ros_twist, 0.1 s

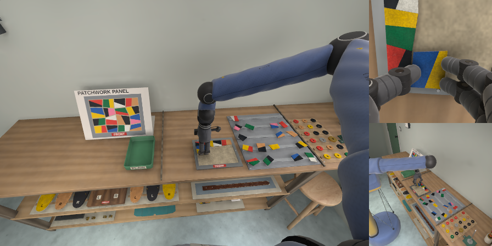R 622 -148 32, 0 -1 -100, -100 -1 0, 26, tips 0 -24 177, 15 23 178, -15 24 178. Base. Head -5 45. Camera 138 -12 723, 70 -5 -71, -8 -100 0

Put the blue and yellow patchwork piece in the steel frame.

twist: {linear: {x: 0.004, y: -0.003, z: -0.005}, angular: {x: 0.00, y: 0.00, z: 0.00}}
gripper: {position: 0.011}
thumb: {thumb_x: 0.000, thumb_y: 0.000, thumb_z: 0.000}
index: {index_x: 0.000, index_y: 0.000, index_z: 0.000}
middle: {middle_x: 0.000, middle_y: 0.000, middle_z: 0.000}
cmd_vel: {linear: {x: 0.000, y: 0.000}, angular: {z: 0.00}}
head: {pan: 0.00, tilt: 0.00}
